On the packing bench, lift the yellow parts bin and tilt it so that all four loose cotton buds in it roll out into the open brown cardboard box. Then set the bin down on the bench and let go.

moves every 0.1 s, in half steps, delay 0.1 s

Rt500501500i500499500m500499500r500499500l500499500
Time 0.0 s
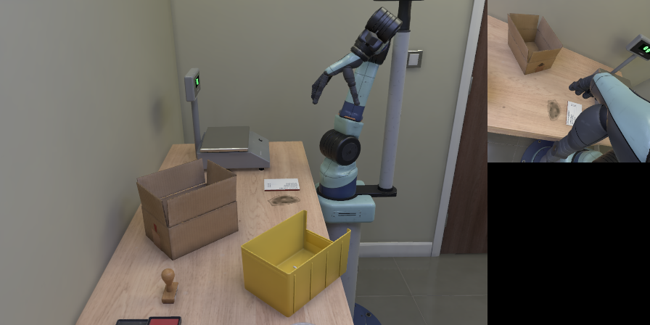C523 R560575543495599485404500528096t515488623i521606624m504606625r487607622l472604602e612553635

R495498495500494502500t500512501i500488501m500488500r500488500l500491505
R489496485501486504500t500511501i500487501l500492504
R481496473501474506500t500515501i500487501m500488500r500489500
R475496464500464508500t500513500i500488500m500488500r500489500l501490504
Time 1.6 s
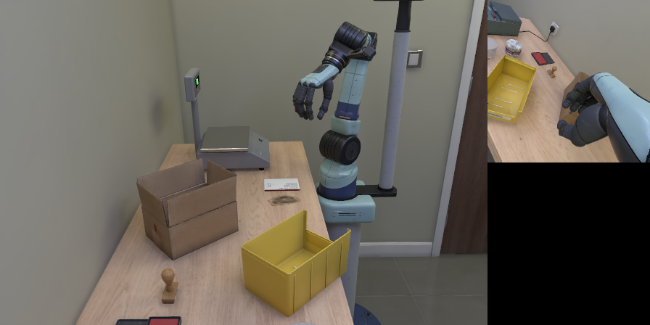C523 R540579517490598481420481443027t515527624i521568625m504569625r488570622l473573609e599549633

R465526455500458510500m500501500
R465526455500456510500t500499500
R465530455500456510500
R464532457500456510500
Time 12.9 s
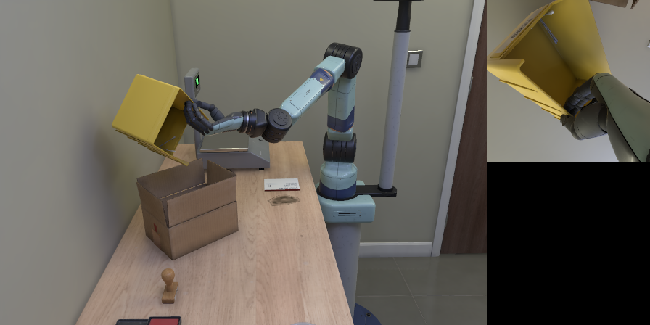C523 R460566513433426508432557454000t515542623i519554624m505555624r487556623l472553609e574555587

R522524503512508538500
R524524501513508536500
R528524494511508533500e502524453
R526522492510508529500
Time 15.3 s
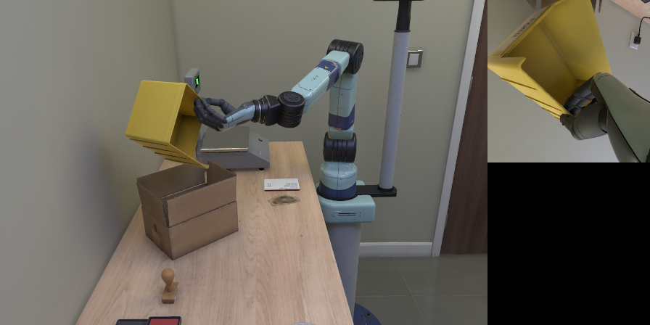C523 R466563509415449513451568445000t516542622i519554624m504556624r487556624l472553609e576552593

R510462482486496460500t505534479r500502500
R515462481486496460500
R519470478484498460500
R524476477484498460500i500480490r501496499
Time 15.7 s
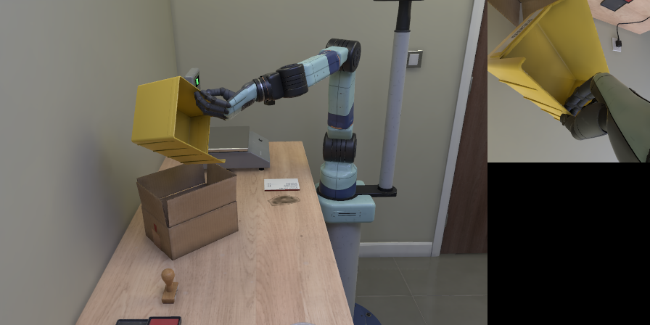C523 R468559507406470514468573439000t516542622i519554624m504556624r487557624l472553609e575552595

R528482474484498460500r501494498
R532484474486496460500
R537488471487496458500i498481491r500496499
R542492468489494459500
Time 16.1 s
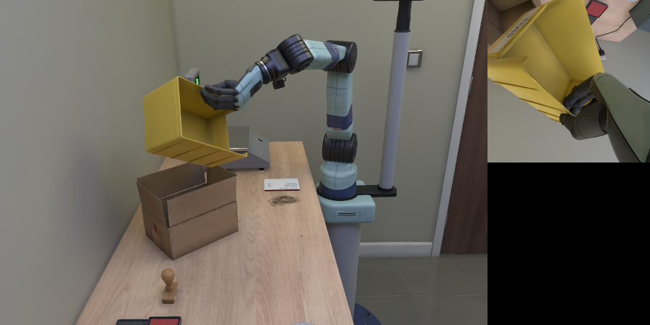C523 R473557502401497514488573433000t517542622i523554624m504556624r488557624l472553609e572552593

R548496468489492459500
R554496467489490459500i500479490r500499499
R563498467488488461500
R569500466488486461500
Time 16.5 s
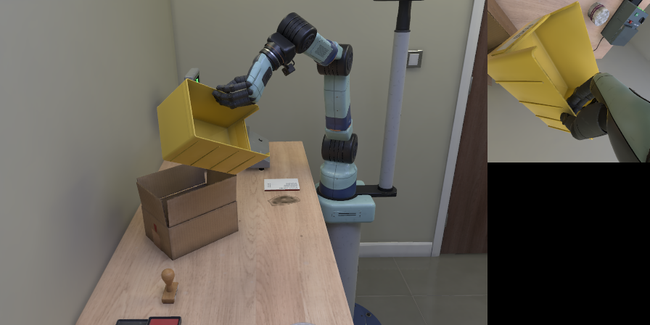C523 R483557495404527507514567427000t516544622i520555624m504556624r487557624l472553609e567555589

R571504467488484461500r501495498
R565510465488482461500r501492497
R551520462488480462500
R535530461485480464500r501494498
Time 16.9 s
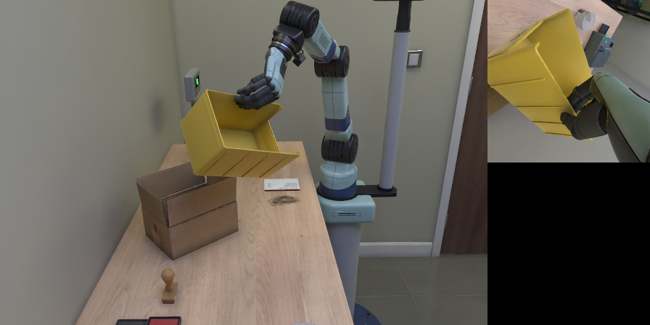C523 R495559489412547496534558426000t516544621i521555624m504556624r487557624l472553609e566555588

R528542459485480464500r501496499
R529544459485480464500
R537544463485478464500
R540544466483478464500t504530482i498477488r500497499
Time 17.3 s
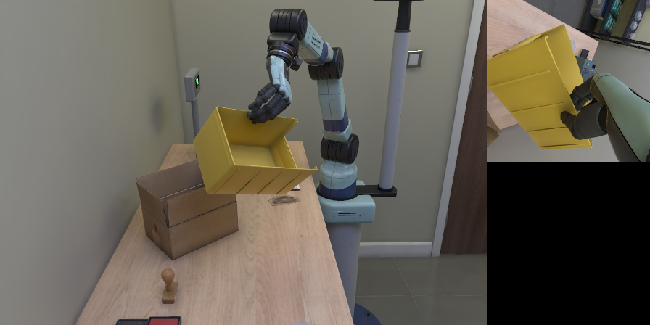C523 R501567481426565481555541428000t517545621i521556625m504556624r487557624l472553609e561557587

R538550467483478464500
R532558466483480464500
R526570467486480462500e469510501
R521580468486482460500e464514498
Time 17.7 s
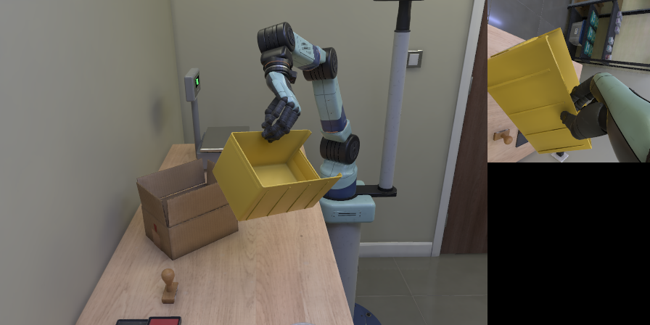C523 R508577474446577466571520433000t517545621i522556625m504557624r487557624l472553609e556557589

R515590469488482461500e456520494
R510600472489484459500e446524492
R508610473491486459500
R507616477493486459500
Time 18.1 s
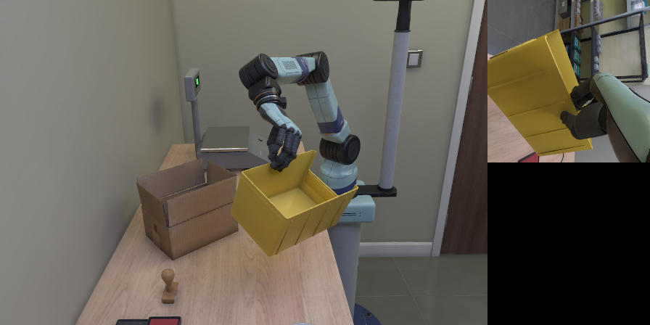C523 R512597468474585455581494441000t517545621i522556625m504557624r487557624l472553609e546562588

R504622482494488462500
R501624486495490466500
R498624491497492475500
R499620496498494483500
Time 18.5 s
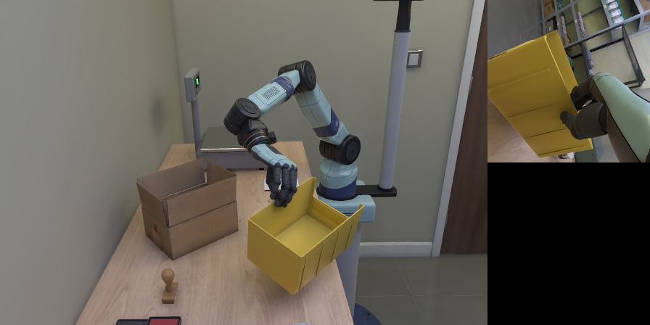C523 R513617465493587452582477447000t517545621i522556625m504557624r487557624l472553609e537567586

R498606500
R500588500
R500568500498500498500
R500554500499500496500e486516491
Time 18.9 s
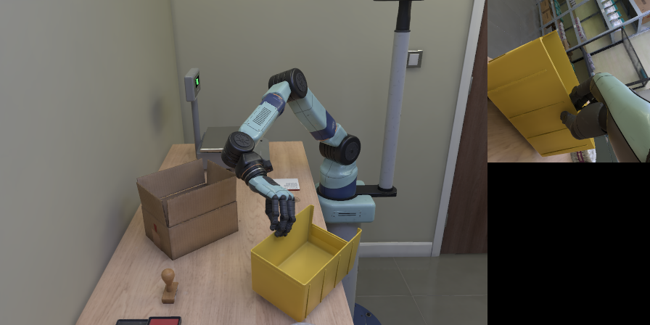C523 R514637464498587451581473449000t517545621i522556625m504556624r487557624l472553609e529574584

R500534502
R502516500t503529482i497476487
hold
hold
R502508500t502515493i499487495m500495498r500499500
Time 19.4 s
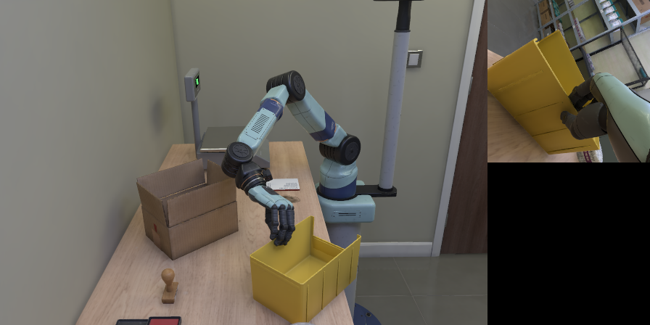C523 R513640464500587450581471449000t517545621i521556625m504556624r487556624l472553609e528575584

Rt501500500i501500500m500499500r500499500
Rt500498500i501502500m500502500r500502500l500502500
Rt500496500i501504500m500504500r500505500l500505500
Rt500490501i500508500m500509500r500512499l500510500
Rt499486502i499508500m500509501r501509499
Rt499488503i499505500m500505501r501507498l500509500
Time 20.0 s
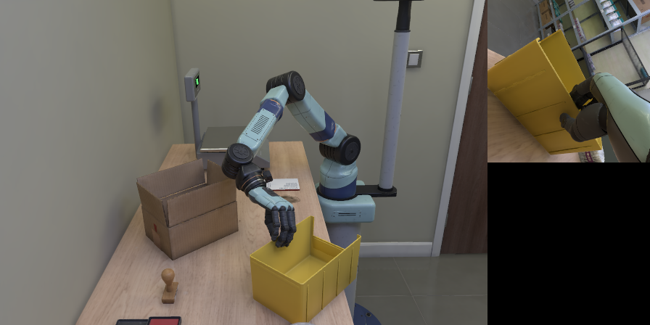C523 R514641464500587451581471449006t517540621i522561625m504561624r487561624l472558609e528575583

Rt499493502r500502499l500506500
R498486502t499487501i500511500m500510500r500510499l500513501
R499462504t499485500i500514500m500514500r500514500l499517500
R500434508r500512500l500514500
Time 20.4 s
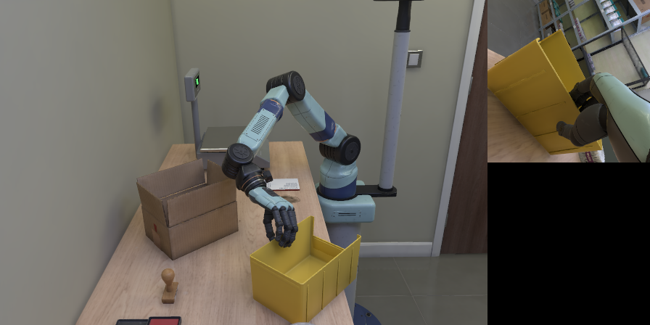C523 R513640465500587451581471449032t515524624i521571625m504571625r488572622l472572610e529575584

R503410515
R508398528
R516396547
R525412561
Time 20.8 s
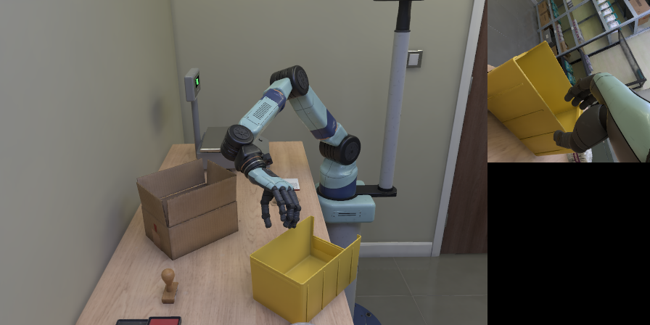C523 R514627467500587451581471449051t515514624i521580625m504580625r488581622l472583609e532570587

R530436570
R526462559
R515484536
R506496511
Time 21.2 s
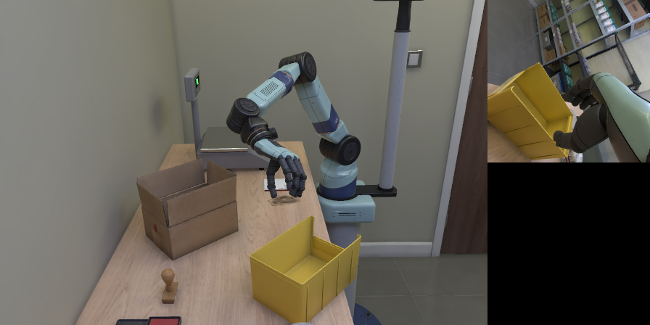C523 R519614478500587451581471449051t515514624i521580625m504580625r488581622l472583609e540561597

hold
hold
hold
hold
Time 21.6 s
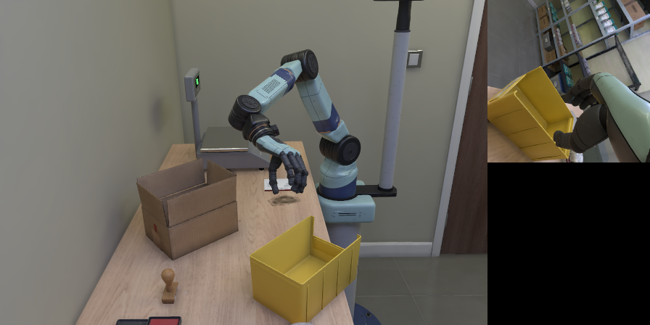C523 R519613480500587451581471449051t515514624i521580625m504580625r488581622l472583609e541561599

hold
hold
hold
hold
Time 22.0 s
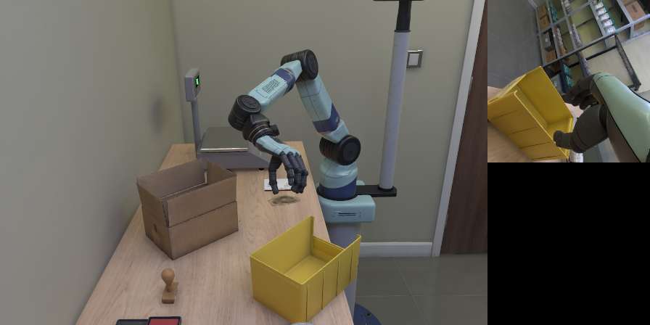C523 R519613480500587451581471449051t515514624i521580625m504580625r488581622l472583609e541561599

hold
hold
hold
hold
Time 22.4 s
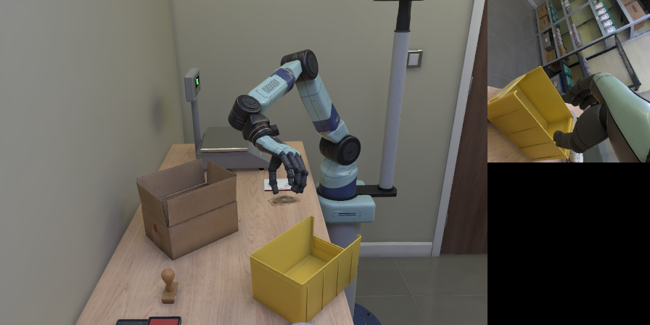C523 R519613480500587451581471449051t515514624i521580625m504580625r488581622l472583609e541561599

done
